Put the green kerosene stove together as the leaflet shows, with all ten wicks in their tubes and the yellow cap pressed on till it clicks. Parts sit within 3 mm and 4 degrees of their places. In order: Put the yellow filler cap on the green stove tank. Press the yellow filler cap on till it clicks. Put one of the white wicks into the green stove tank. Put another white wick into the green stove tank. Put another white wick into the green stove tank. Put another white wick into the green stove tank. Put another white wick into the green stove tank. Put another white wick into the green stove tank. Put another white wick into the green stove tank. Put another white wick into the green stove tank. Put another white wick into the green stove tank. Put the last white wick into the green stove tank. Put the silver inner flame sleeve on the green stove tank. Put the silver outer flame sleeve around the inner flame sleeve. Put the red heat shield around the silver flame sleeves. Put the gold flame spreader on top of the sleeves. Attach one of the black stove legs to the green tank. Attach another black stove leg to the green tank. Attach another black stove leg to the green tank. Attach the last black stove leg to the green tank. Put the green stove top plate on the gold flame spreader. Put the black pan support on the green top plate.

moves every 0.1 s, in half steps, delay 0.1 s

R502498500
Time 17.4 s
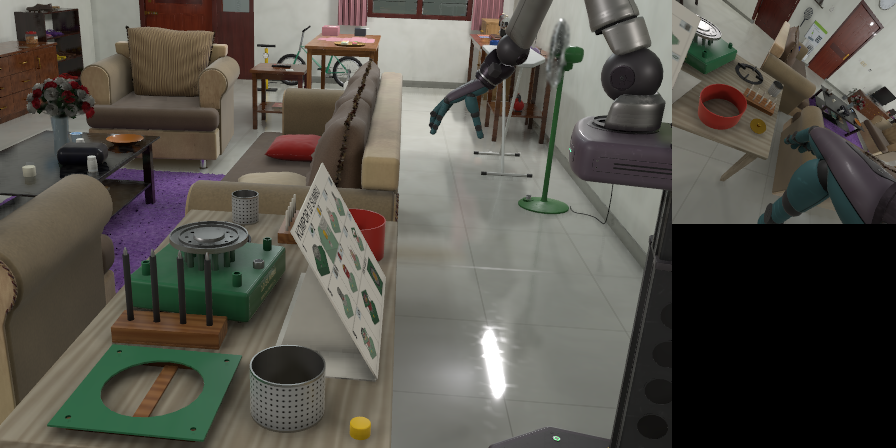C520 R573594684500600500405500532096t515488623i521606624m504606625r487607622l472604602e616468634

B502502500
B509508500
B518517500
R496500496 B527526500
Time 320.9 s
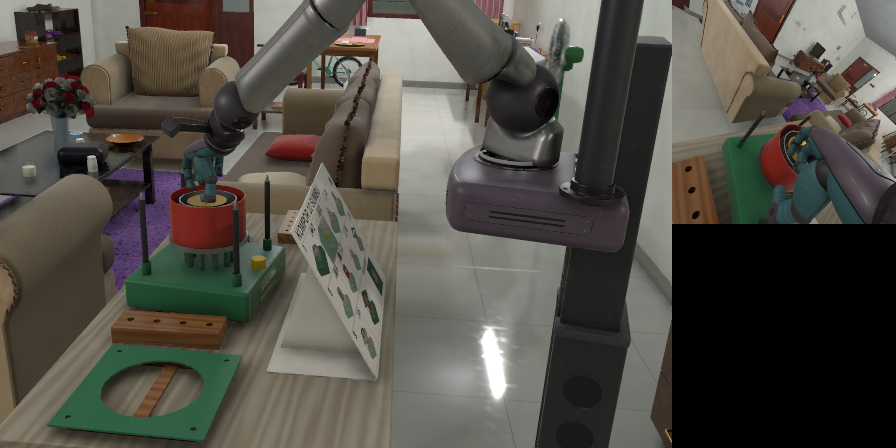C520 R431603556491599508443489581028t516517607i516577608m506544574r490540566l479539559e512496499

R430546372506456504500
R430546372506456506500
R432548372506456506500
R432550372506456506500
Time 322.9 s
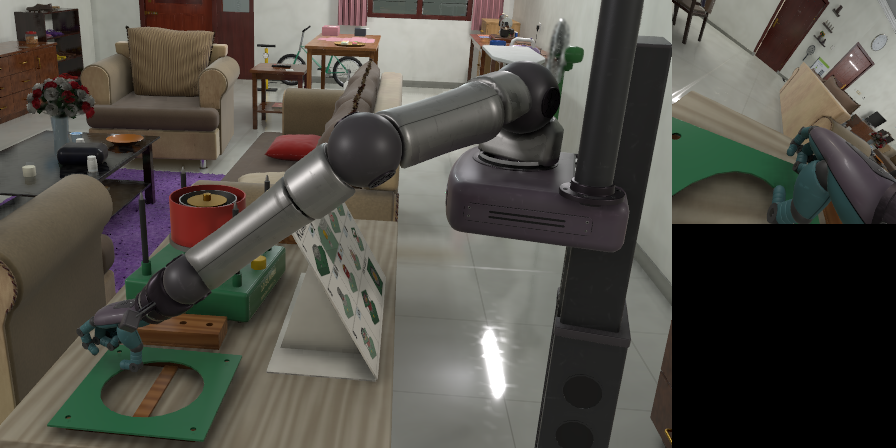C520 R405657507480598508409479536028t516517607i516577608m506544574r490540566l479539559e507555480

Ri504494503r500495501
Ri505493504
Ri504487495r501495501
Ri503487495r501497503
Ri501488494r501497504
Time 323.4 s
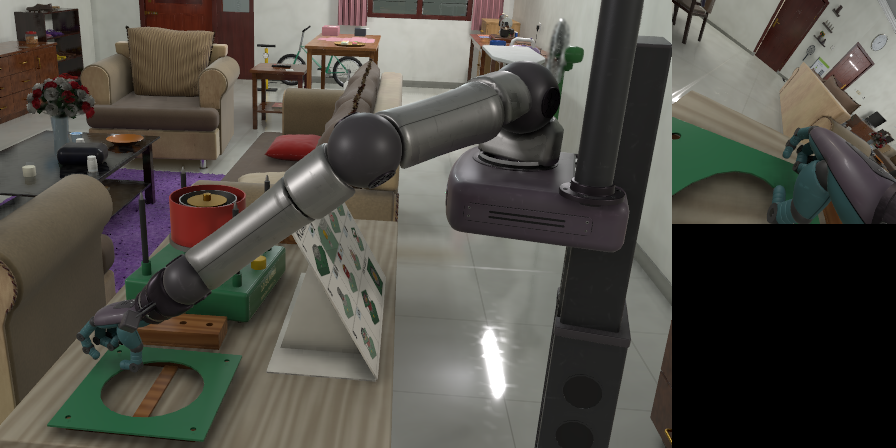C520 R405657507480598508409479536024t516517607i521569610m506544574r490535567l479539559e507555480

Ri500489493r500497504
Ri499489492r500498504
Ri499490492
Ri499491491
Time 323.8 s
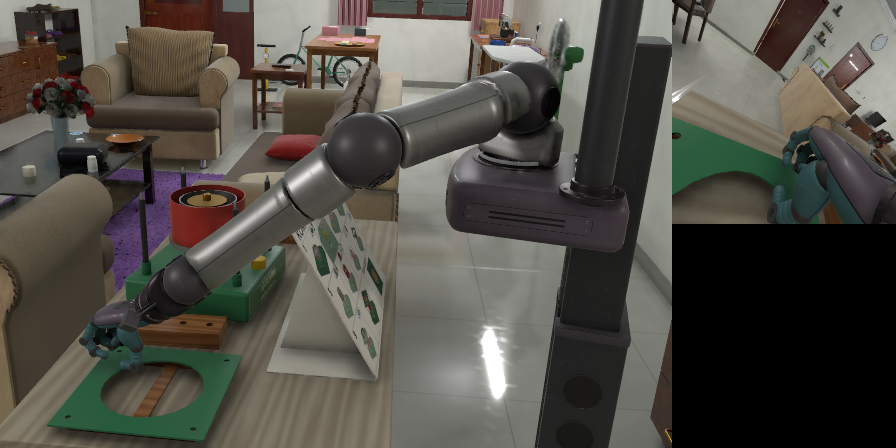C520 R405657507480598508409479536016t516517607i522553600m506544574r491531572l479539559e507555480

Ri499492491
Ri499493491
Ri499493493
Ri499494494
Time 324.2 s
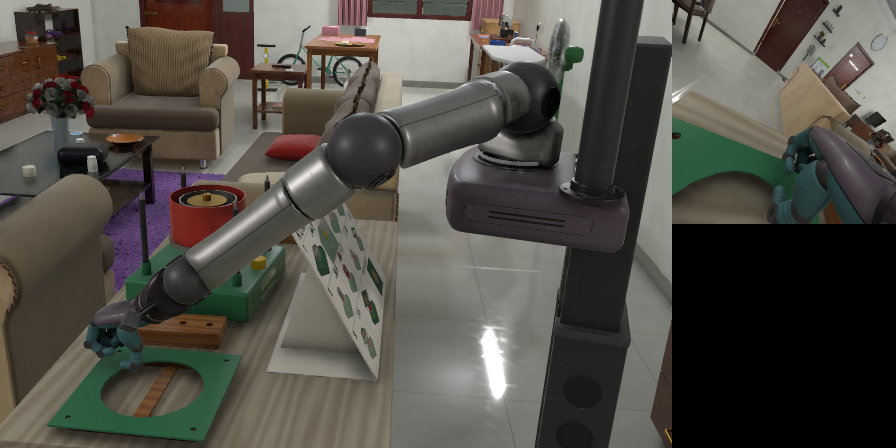C520 R405657507480598508409479536010t516517607i520541587m506544574r491531573l479539559e507555480

Ri500494494
Ri500495494
R504508502500502502500
R504520502
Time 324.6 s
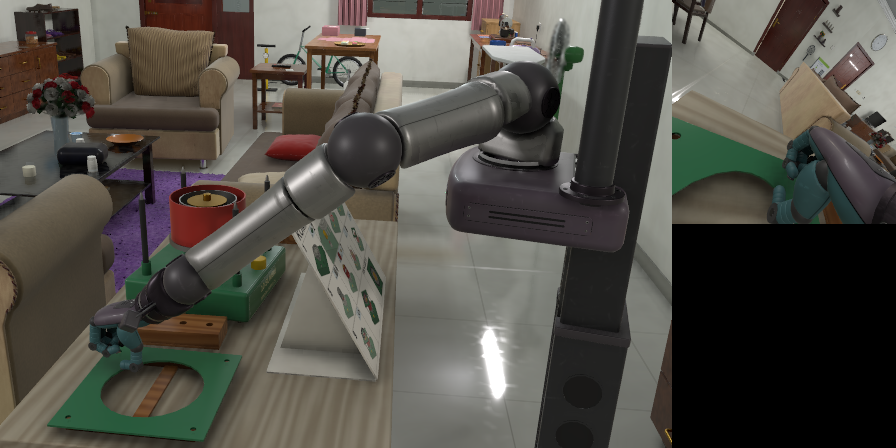C520 R405657507480598508409479536007t516517607i520534581m506544574r491531573l479539559e507555480

R504530502
R502532502
R496526504
R490516506
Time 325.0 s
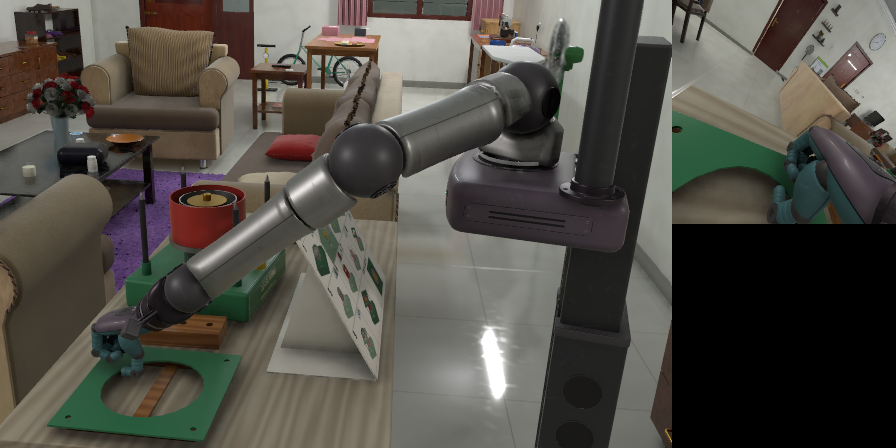C520 R405662507480598508410478537006t516517607i520533579m506544574r491531573l479539559e507561481

R484508508e484508524
R482502510e480504526
R482498510e482502524
R482498510e486504522
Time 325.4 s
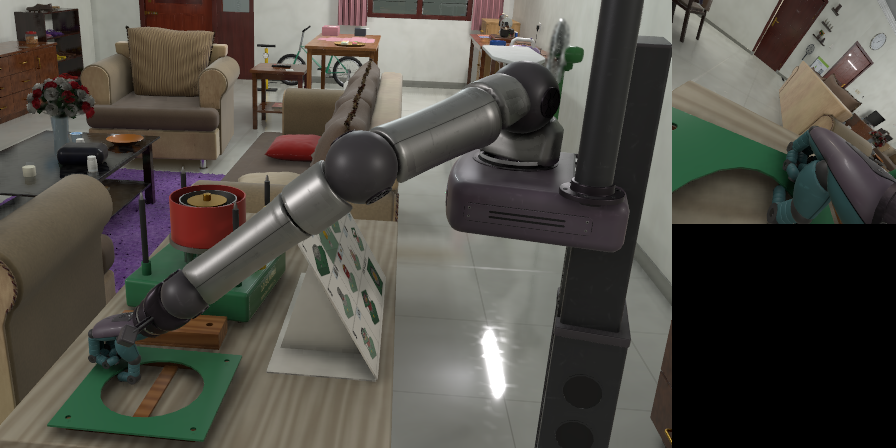C520 R403663508480598508410478537006t516517607i520533578m506544574r491531574l479539559e506562483

Re488502518
R494498504
hold
hold
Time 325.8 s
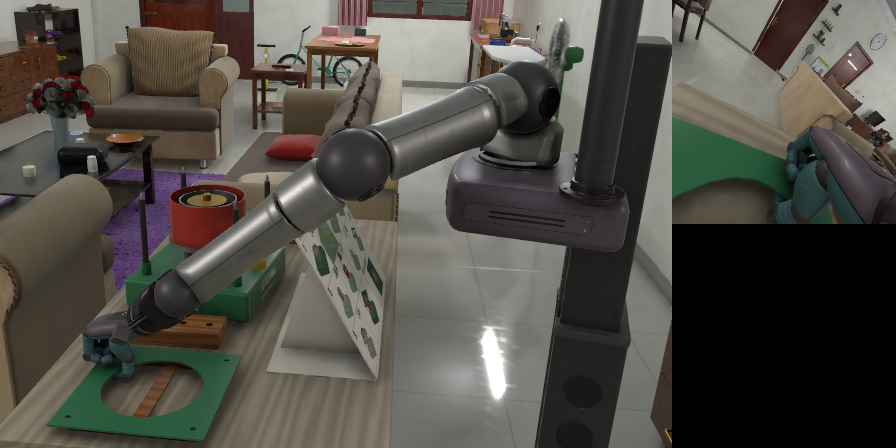C520 R400663509480598508410478537007t516517607i520533578m506544574r491531574l479539559e504562486

hold
hold
Ri500499505r500502509
hold
Ri500499505r500502508
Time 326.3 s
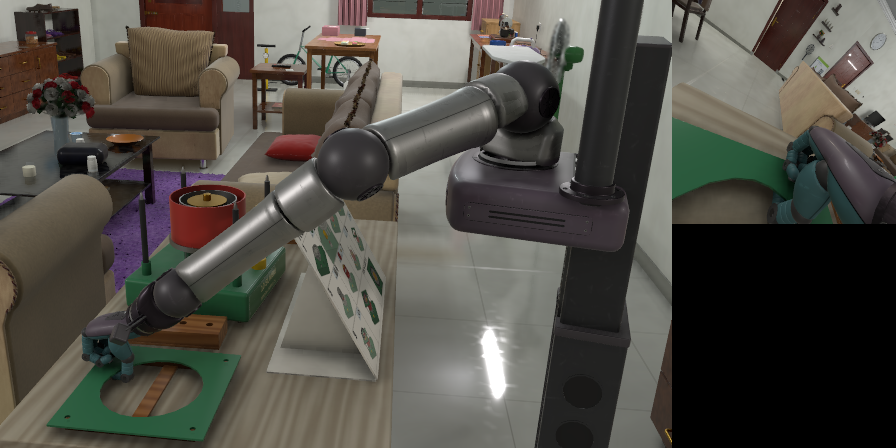C520 R400663509480598508410478537006t516517607i520532580m506544574r491531576l479539559e503562486

Ri500499505r500500506
Ri500499505r500500506
Ri500500506r500500505
Ri499501507r499501506
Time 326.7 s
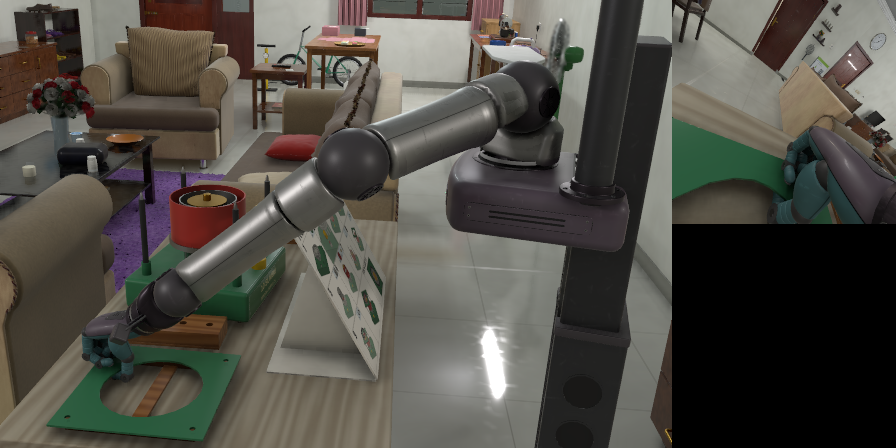C520 R400663509480598508410478537005t516516607i520530587m506544574r491532586l479539559e503562486

Ri499503508r499501506
Ri500504509r499502507
Ri501506509r499503507
Ri502507510r500504508
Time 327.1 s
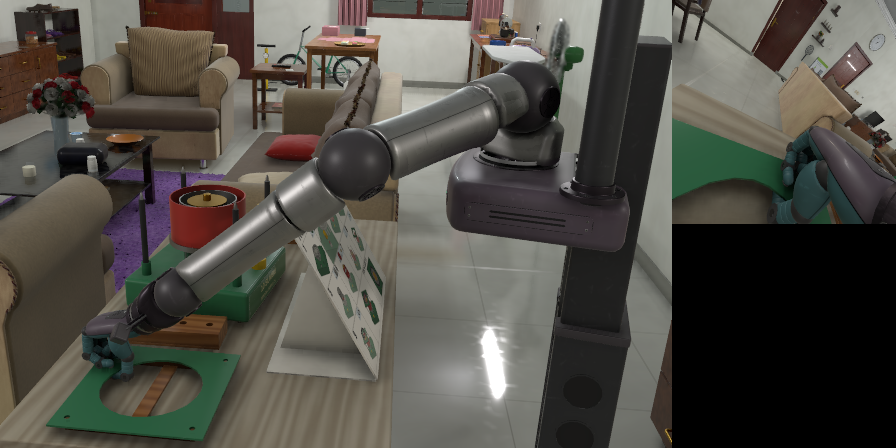C520 R400663509479597509410477537005t516516608i519530592m506544574r490532591l479539559e504562486

hold
hold
hold
R504500502500500502500
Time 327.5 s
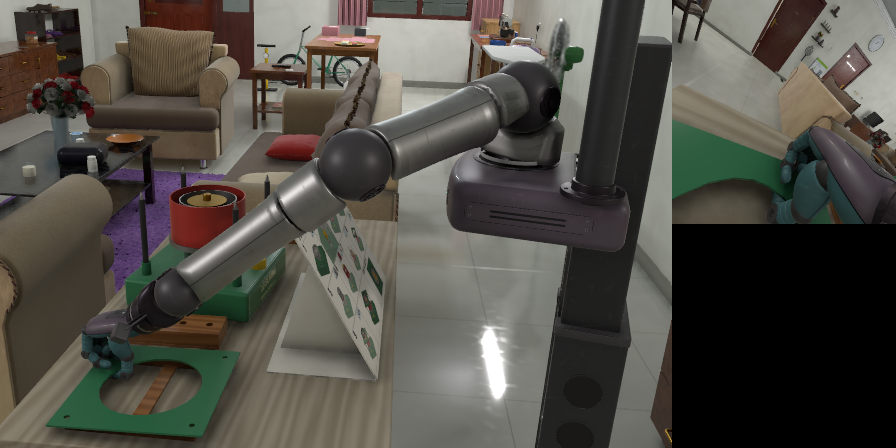C520 R400662509479597509410477537007t516516608i520532595m506544574r491533594l479539559e504562485

R506490502502500504500
R506474500502500506500
R504456500
R504444500
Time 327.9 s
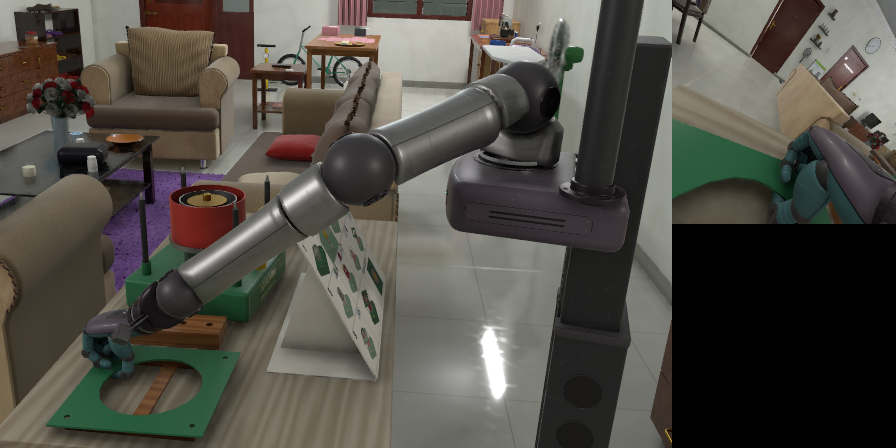C520 R400662509477597510410475536007t516516608i520533596m506544574r491534596l479539559e506563483

R504444500i498497499r500498497
R504460502i497495498r500497496
Ri496494498r500496495
Rr501497498
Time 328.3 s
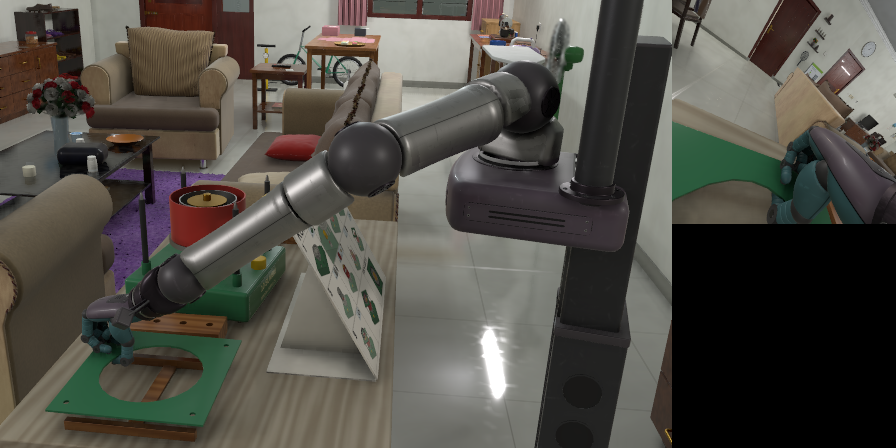C520 R400654509475596510411473536007t516515608i518530594m506544574r490532593l479539559e507557480

Ri500499501r501499501
R502496500498500496500i503504503r500502505
R504496500
hold
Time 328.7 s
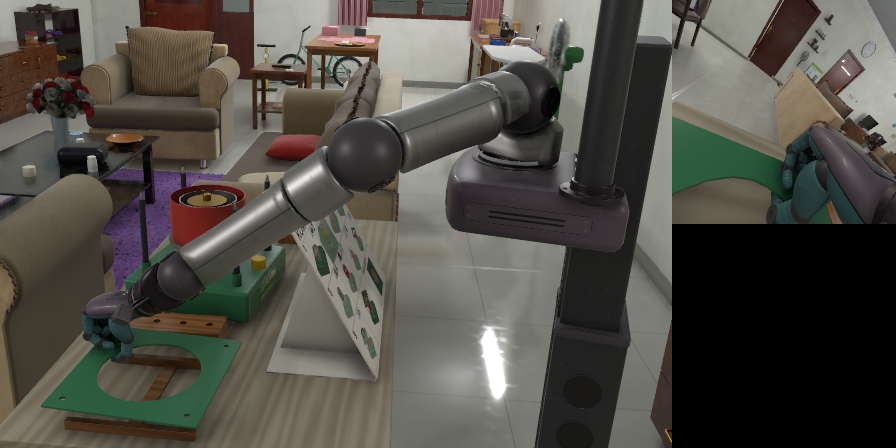C520 R400653509476596510411474536006t517515608i518528594m506544574r491530593l479539559e507556481

hold
hold
R502484502498500498500
R502470502
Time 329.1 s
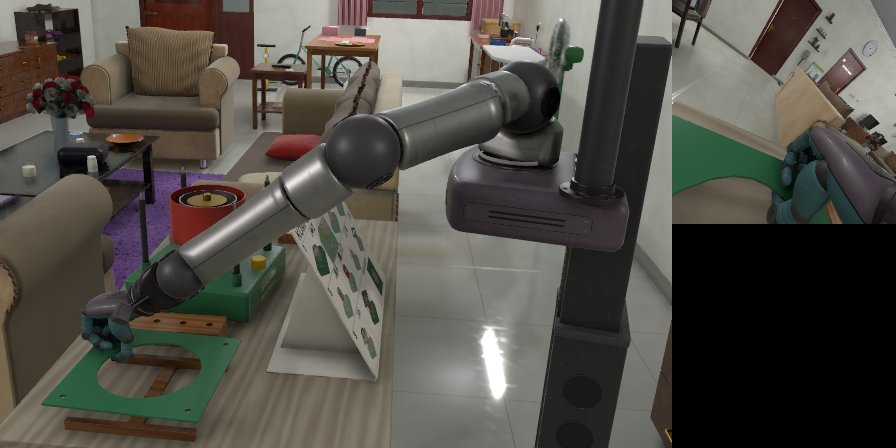C520 R400653509476597510410474536006t516516608i519529594m506544574r491531594l479539559e506556481

R502448502
R504428502
R508402508498504498500
R512382518498508498500
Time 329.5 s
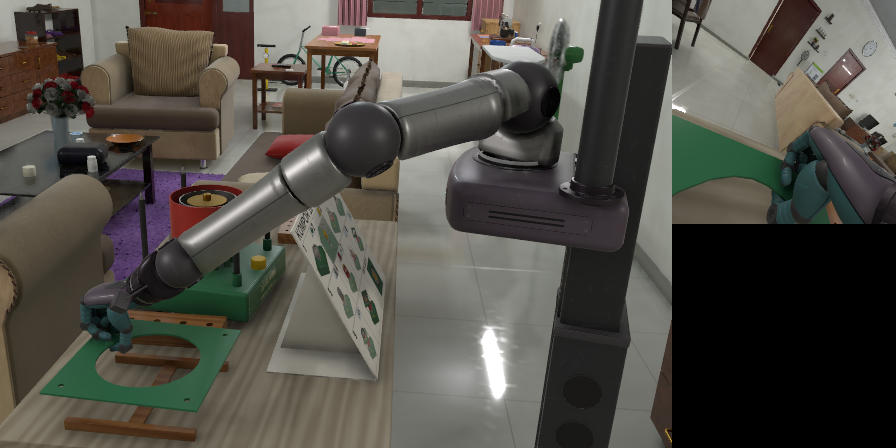C520 R400647509476597510410474536006t516516608i519529594m506544574r491531594l479539559e506550480

R520366536498516498500
R530362552498524498500
R540368572498532496500
R548380588498540496500e516388522
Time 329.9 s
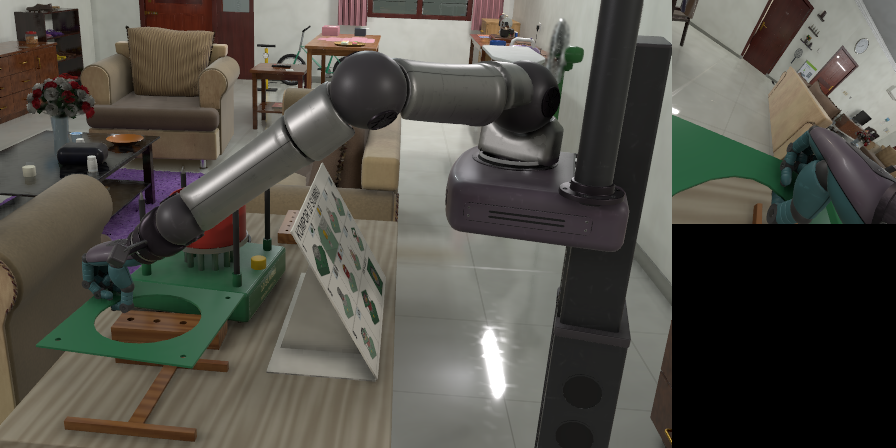C520 R402629513477597511413474542006t516516608i519529594m506544574r491531594l479539559e508533480

R554394602498546496500e514406524
R558410612498550498500e512422526
R562424616500552498500e508436528
R562436620500554498500e502446532
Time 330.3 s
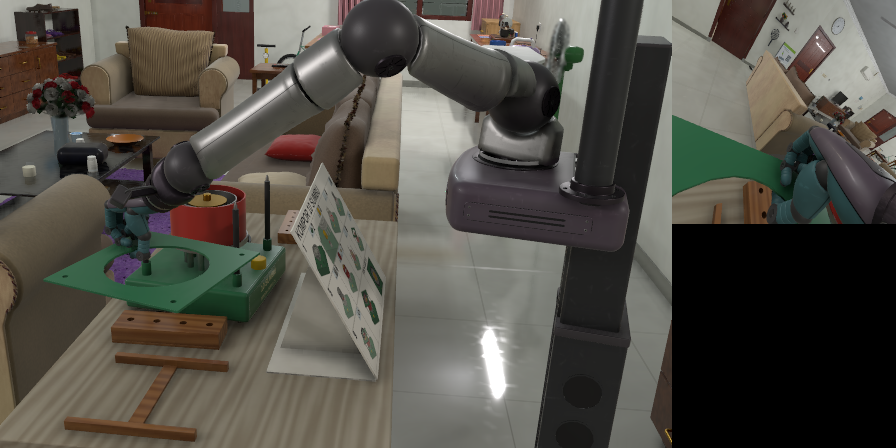C520 R409612528480597515425475561006t516516608i519529594m506544574r491531594l479539559e511517482

R562448622500554498500e496458534
R562454622498556498500e490468536
R562462622498556498500e486474538
R562464620498556500500e482478542
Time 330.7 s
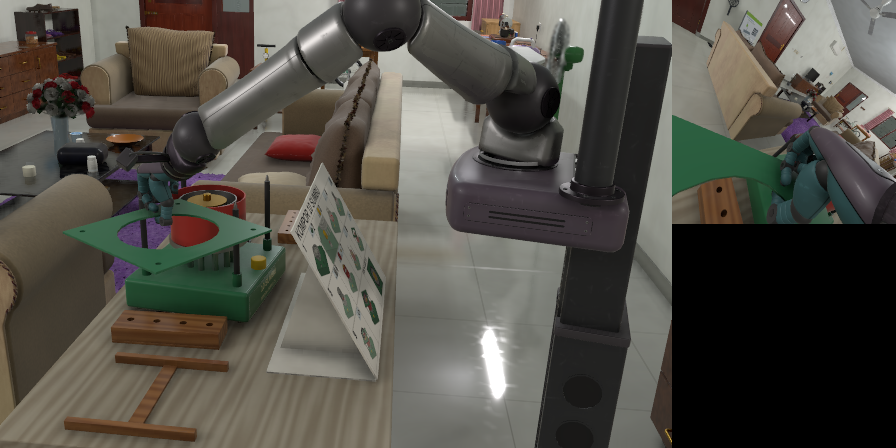C520 R419603549486597521448475581006t516516608i519529594m506544574r491531594l479539559e510510488

R562466620500554500500e478482546
R562466622500554500500e476484548
R562466622498554498500e474486554
R562466622498554498500e472490558
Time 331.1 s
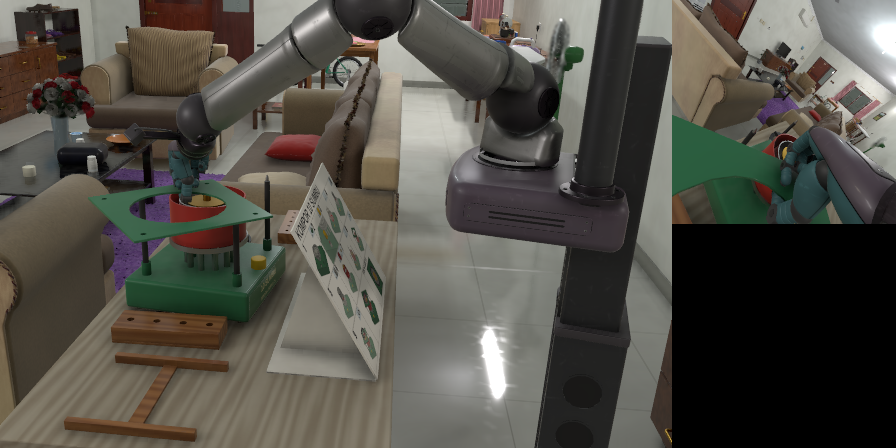C520 R428598568493597525473474593006t516516608i519529594m506544574r491531594l479539559e507508494

R560466622498554500500e470492562
R562466622498554500500e470494566
R562466622498556500500e468498572
R562466622498554500500e468502576
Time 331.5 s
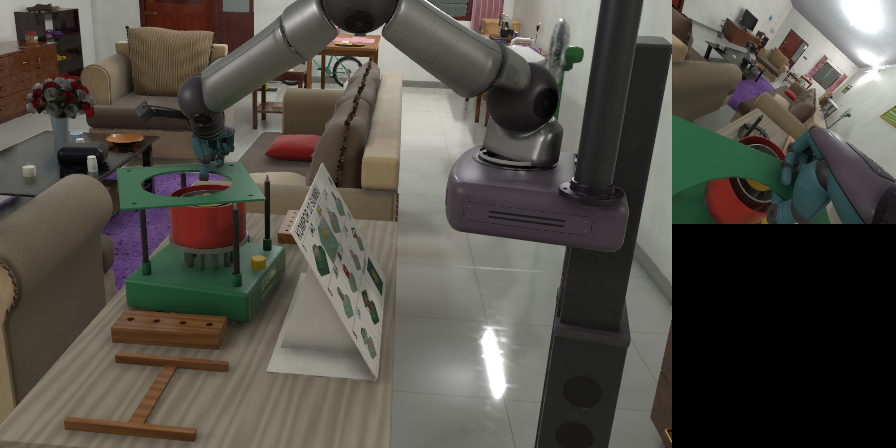C520 R436594585500597526498474597006t516516608i519529594m506544574r491531594l479539559e503507501

R560468618498554500500e468504580
R556470614498550500500e470506580
R550478600498544502500e472510576
R544492584498538502500e476516566
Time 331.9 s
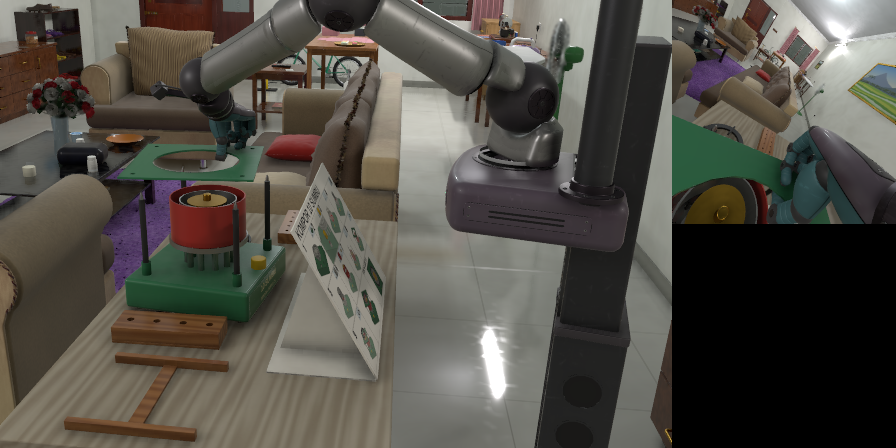C520 R445588605508597525528474592006t516516608i519529594m506544574r491531594l479539559e497508515

R534518564498528502500e476526554
R526544546498520502500e476536542
R516564528498512502500e476544530
R510570514e480542520
